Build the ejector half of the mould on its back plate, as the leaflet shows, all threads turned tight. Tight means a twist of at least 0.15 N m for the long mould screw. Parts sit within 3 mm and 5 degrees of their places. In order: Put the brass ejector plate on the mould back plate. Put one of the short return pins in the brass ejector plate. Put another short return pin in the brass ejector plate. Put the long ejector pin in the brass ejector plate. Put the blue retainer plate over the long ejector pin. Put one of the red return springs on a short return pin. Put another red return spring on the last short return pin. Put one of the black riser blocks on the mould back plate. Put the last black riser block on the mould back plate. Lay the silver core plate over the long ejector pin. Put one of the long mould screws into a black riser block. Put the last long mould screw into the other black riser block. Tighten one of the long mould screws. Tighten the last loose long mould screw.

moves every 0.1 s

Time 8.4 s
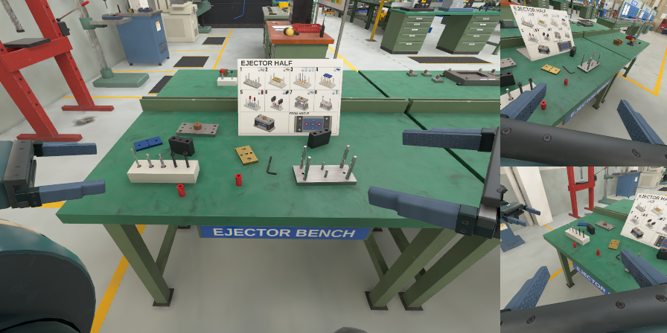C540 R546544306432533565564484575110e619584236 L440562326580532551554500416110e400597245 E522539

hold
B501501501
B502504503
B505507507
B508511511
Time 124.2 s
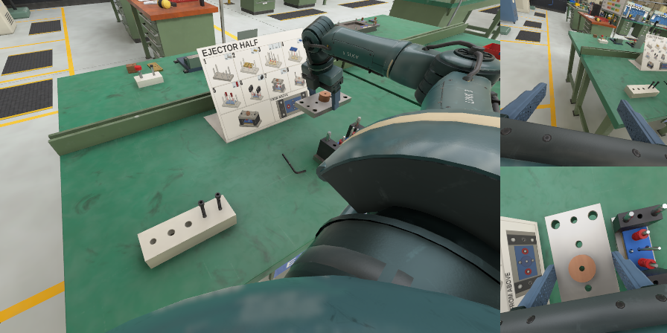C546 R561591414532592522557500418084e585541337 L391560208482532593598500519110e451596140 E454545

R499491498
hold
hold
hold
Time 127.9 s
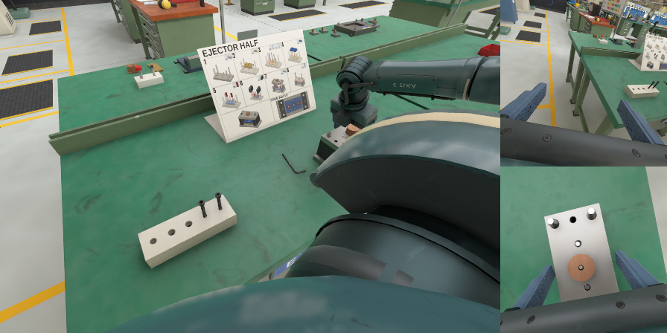C545 R579603388533592522557500418094e605533317 L391560208482532593598500519110e451596140 E454545

R496472498500497500500
R490469495500491500500
R484475492501485501460
R482486491501482501460
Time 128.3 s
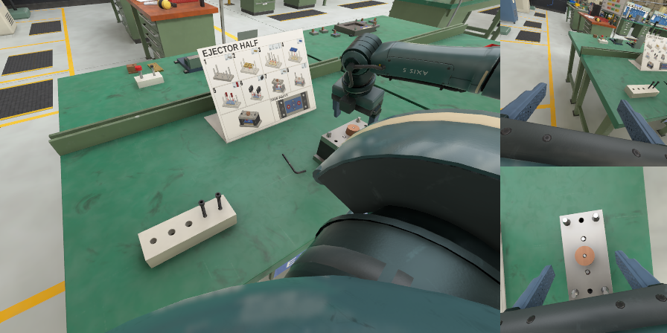C545 R576592387530592525564500423094e607532313 L391560208482532593598500519110e451596140 E454545

R480495490501482501460
R479498490501482501460
R479499490501481501460e505502491
R480499490501481501464
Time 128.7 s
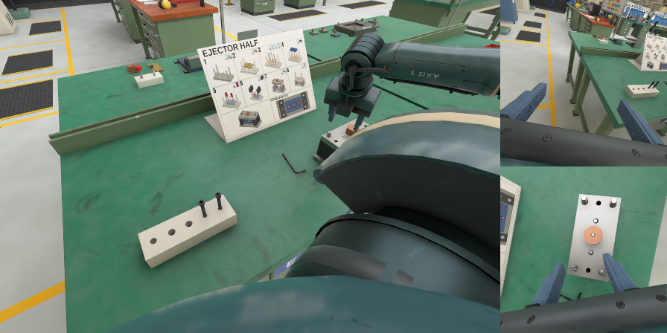C545 R567590382519592535585502447055e609532309 L391560208482532593598500519110e451596141 E454545

R480499490501481501500
R480499489501481501500
R479499489501482501500
R479499489501482501500
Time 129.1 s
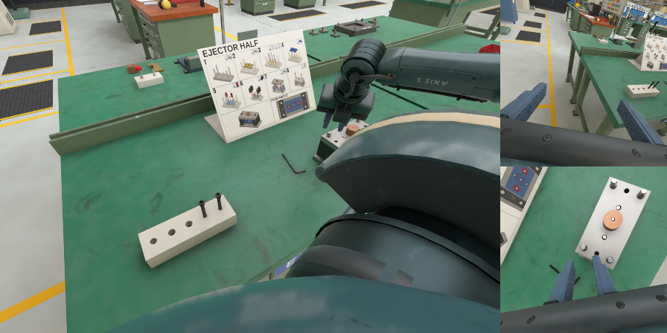C545 R558590378508591541596504473028e611531306 L391560208482532593598500519110e451596141 E454545

R479499489501481501500
R479499489501481502500
R479498488501481502500
R479498488501481501500
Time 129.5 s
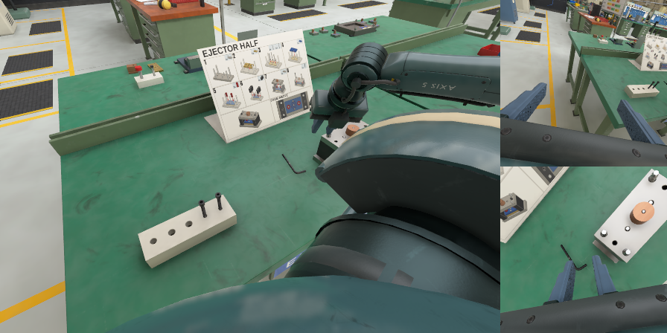C545 R549589373494590542600506501028e612531303 L391560208482532593598500519110e451596141 E454545

R479499489501482501500e501503498
R479499489501482501500e501505499
R480498488501481501500
R480498487501481501500
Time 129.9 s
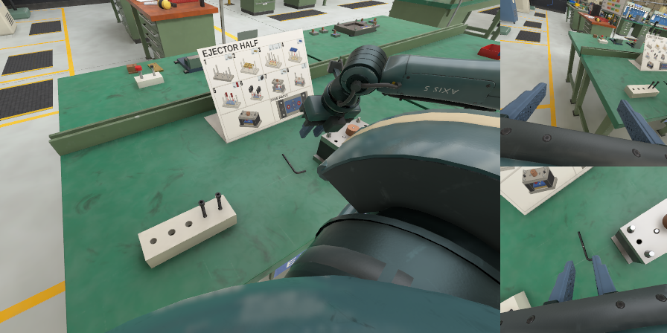C545 R541588368483590541597507525028e612532302 L391560208482532593598500519110e451596140 E454545

R479499488501481501500
R479499488501481501500
R479499488501482501500
R480498488501482502500
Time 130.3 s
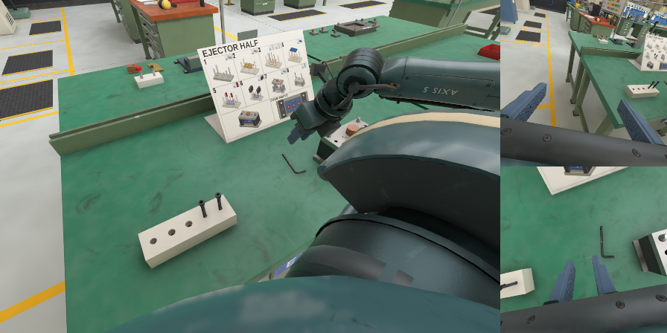C545 R531588362470589535584507554028e612532303 L391560208482532593598500519110e451596141 E454545

R480498487501481502500
R480498487501481501500
R480499487501481501500
R480499487501481501500e497507509
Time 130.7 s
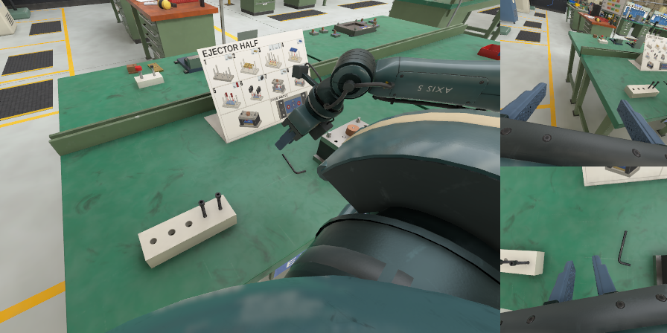C545 R522587357460588526565507576028e611533306 L391560208482532593598500519110e451596141 E454545

R480499487501482501500
R480498487502482501500
R481499487501481501500
R481499487501481501500
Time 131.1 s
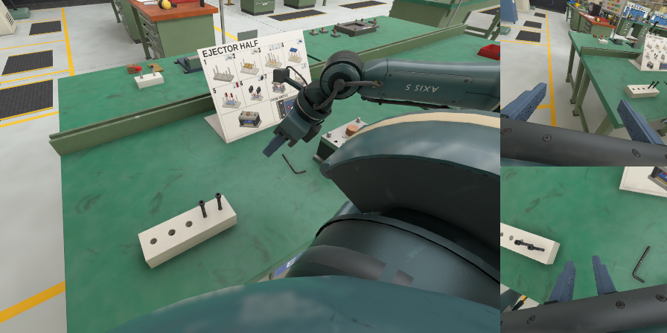C545 R513587351453587515541506591028e609535311 L391561208482532593598500519110e451596141 E454545

R481499487501482501500
R481498486501482501500
R481498486501481501500
R481499487501481501500
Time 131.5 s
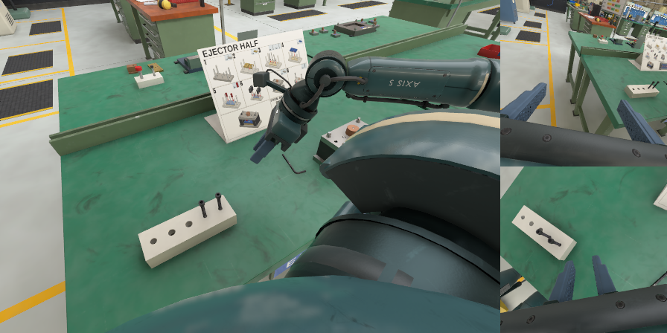C545 R505586345449586503514505599028e605536318 L391561208482532593598500519110e451596141 E454545

R481499487501481501500
R482499487501482501500
R482499486501482501500
R482499486501481501500
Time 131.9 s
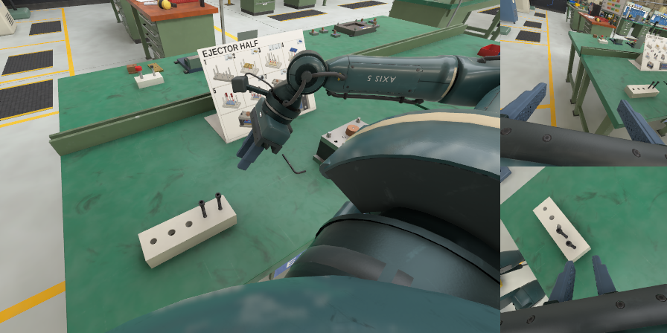C545 R497586339449585490486504599028e599538326 L391561208482532593598500519110e451596141 E454545

R482498487501481501500
R482498487501481501500
R483500487501482502500
R483504487501482501500
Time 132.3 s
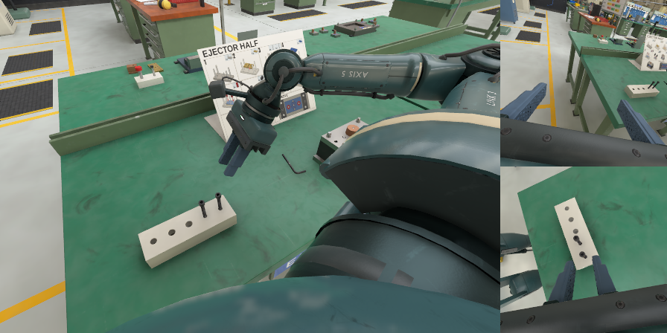C545 R489585333452585477458501591028e591539334 L391561208482532593598500519110e451596141 E454545

R485511488501484501500
R489521491501488501500
R494523495501493500500
R498518498500497500500
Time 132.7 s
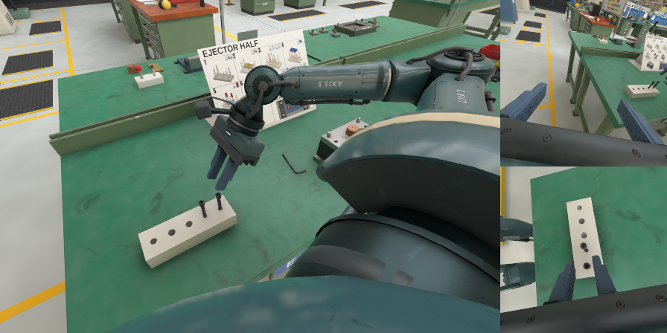C545 R484593329457585469442500582028e584542339 L391560208482532593598500519110e451596141 E454545

R500510500
R500504500
hold
hold
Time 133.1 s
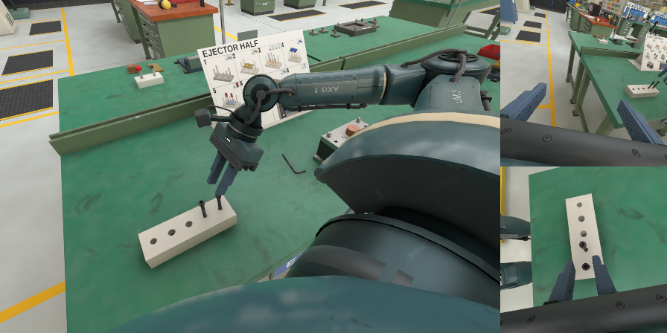C545 R484595329457585469442500581028e583543339 L391561208482532593598500519110e451596141 E454545

hold
hold
hold
R500501501
R500502501
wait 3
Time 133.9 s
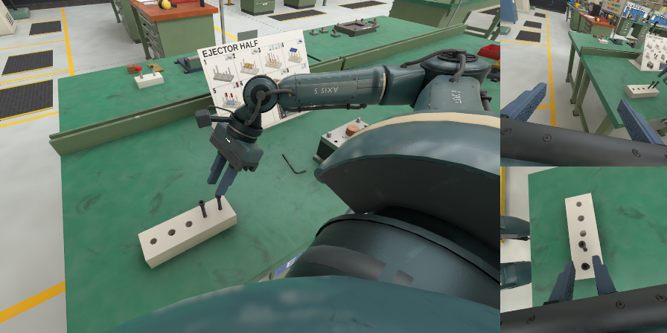C545 R484596329457585469442500581028e583543339 L391561208482532593598500519110e451596141 E454545

R500507500501499500500
R501515500
R501516500
R501513500
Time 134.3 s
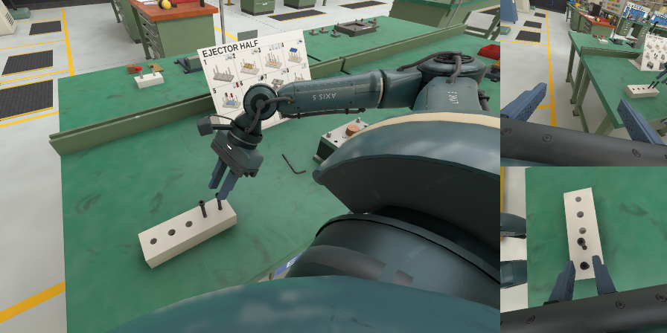C545 R484601329457585469441499581028e583543339 L391561208482532593598500519110e451596141 E454545

R500509501
R500507500
R500503500
hold
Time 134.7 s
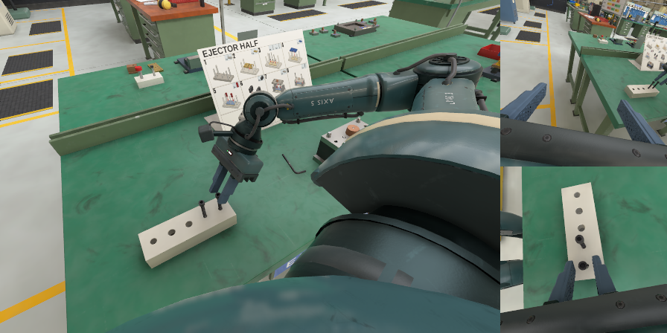C545 R484604329457585469441499581028e583544340 L391561208482532593598500519110e451596141 E454545

R500500500500499500472
hold
R500500500
hold
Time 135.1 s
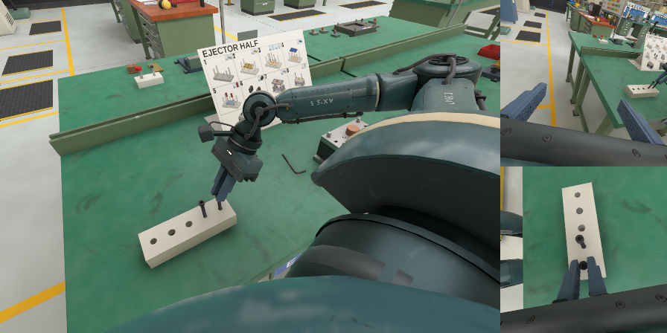C545 R484604329458585469440499580012e582544340 L391561208482532593598500519110e451596141 E454545

hold
hold
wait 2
R500489500
R500478500
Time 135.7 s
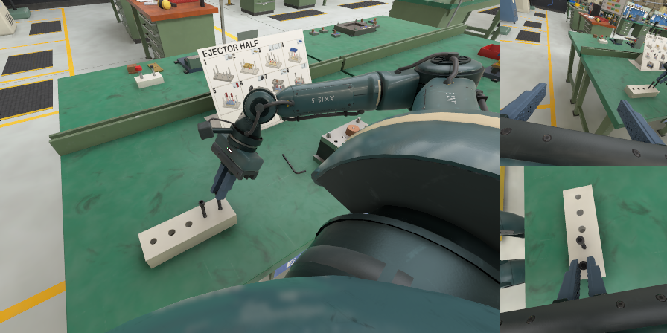C545 R484600329457585469440499580012e583544340 L391560208482532593598500519110e451596140 E454545

R500472500
R502471501500501500500
R509469506500505500500
R517468511500509500500
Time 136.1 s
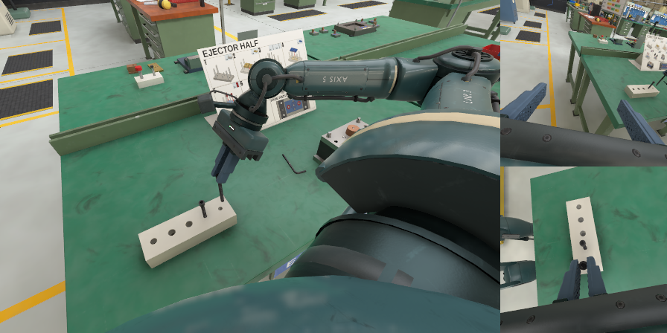C545 R487587331456585471445499583012e586541338 L391561208482532593598500519110e451596141 E454545

R527477518499513500500
R533488523499517500500
R537494525500519500500e533495467
R537495524500519500500e529498466
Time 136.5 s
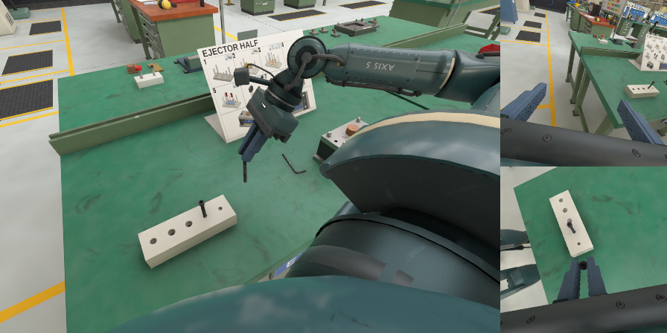C545 R502582341450585483467500595012e599537326 L391560208482532593598500519110e451595140 E454545

R537495524500518500500
R537495525500518500500
R537495526500518500500
R538495526500519500500
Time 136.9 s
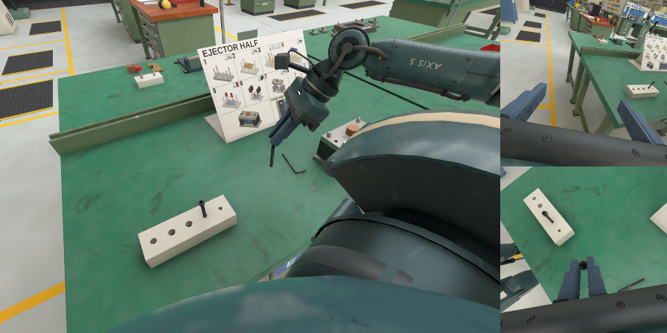C545 R518579352447585497494500600012e608536311 L391560208482532593598500519110e451596141 E454545

R538495525500519499500e513498473
R538495525500519499500e511500475
R538495525500518500500e508501479
R539495526500518500500
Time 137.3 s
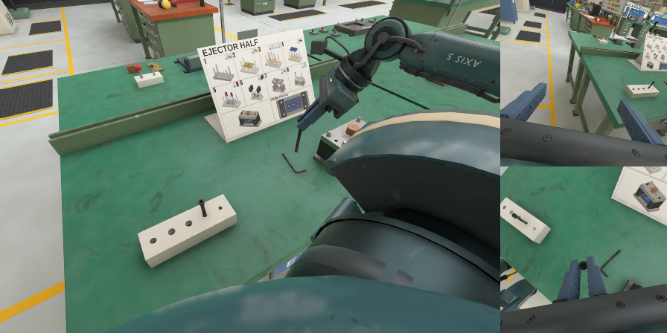C545 R535577363448585512522500598012e613535300 L391560208482532593598500519110e451596140 E454545

R539495526500519500500
R539495525500519499500
R539494525501519499500
R539494525501519500500e502499491
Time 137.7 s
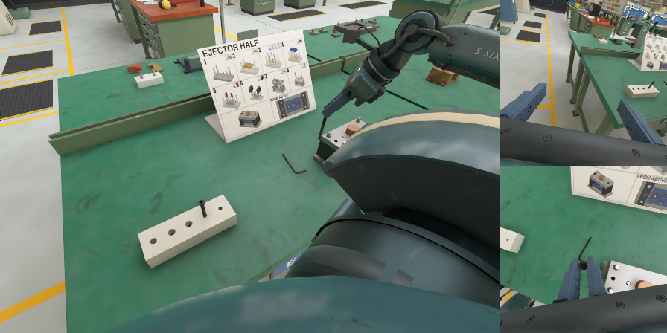C545 R549575372453585524546500589012e615533294 L391560208482532593598500519110e451596140 E454545

R540494525500518500500e502500493
R540495525500518500500e501499496
R539495525500519499500
R539495524500519499500
